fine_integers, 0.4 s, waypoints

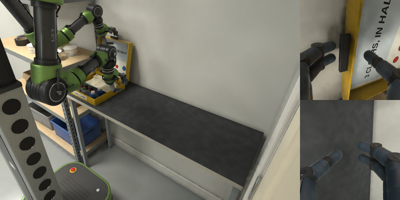R 398 -179 166, 64 0 -77, 77 0 64, 26, tips 0 -22 145, 12 21 147, -12 21 146. L 661 128 311, 79 -1 -61, -61 0 -79, 46, tips 0 32 145, 12 -31 147, -12 -31 146. Base. Camera -318 -882 718, 68 49 -54, 59 -81 2
39797,-17923,16628,18239,18161,6609,2583,0,-2204,14527,1152,2101,14667,-1151,2078,14642,66147,12846,31147,-16755,16829,-8237,4589,0,3186,14531,1151,-3090,14674,-1152,-3136,14628,0,0,0

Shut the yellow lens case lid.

39795,-17922,16623,18239,18162,6607,2594,0,-2242,14584,1151,2116,14676,-1152,2079,14684,66518,12873,29957,-16757,16829,-8237,4562,0,3193,14526,1151,-3101,14668,-1152,-3147,14622,-1,-18,-1
